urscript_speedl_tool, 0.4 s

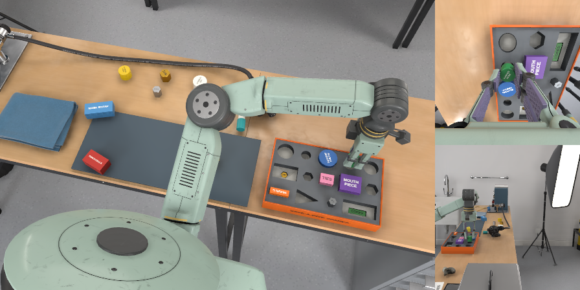R 323 913 444, 0 100 1, -23 1 -97, 28. Camera 1000, -2 89 46, 100 2 0

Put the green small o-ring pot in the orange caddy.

speedl(in_tool([-0.001, 0.000, 0.044, 0.00, 0.00, 0.00]), a=5)
rq_move(212)
